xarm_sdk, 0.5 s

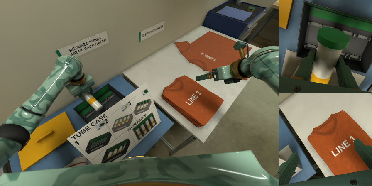R 441 -361 333, 57 14 -81, 20 -98 -3, 110. L 456 239 210, -2 3 -100, 71 -70 -3, 41. Base. Camera 96 -6 716, 58 -5 -81, -8 -100 0
right.set_servo_cartesian([440.9, -360.9, 332.7, -178.2, -35.8, 10.6])
right.set_gripper_position(850)
left.set_servo_cartesian([456.1, 239.3, 210.1, -178.3, -0.4, 45.3])
left.set_gripper_position(320)
base.move(0.0, 0.0, 0.0)

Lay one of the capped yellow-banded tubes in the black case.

right.set_servo_cartesian([440.8, -360.6, 333.0, -178.2, -35.8, 10.6])
left.set_servo_cartesian([434.5, 286.4, 112.7, -170.2, 10.3, 46.1])
left.set_gripper_position(243)
base.move(0.0, 0.2, 0.0)
